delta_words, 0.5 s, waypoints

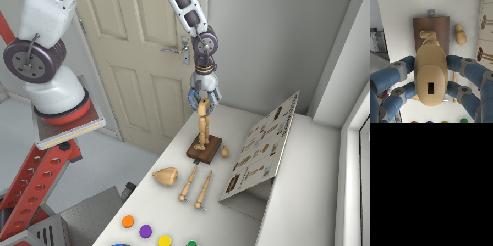R 37 528 665, -1 100 1, 88 1 -48, 32, tips 18 -24 146, 18 23 146, -18 23 146, -18 -24 146. Base. Camera 774, -4 67 74, 100 7 0

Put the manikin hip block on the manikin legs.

R down 11 close 15t500514495i500479492m500480493r500520492 B500500500
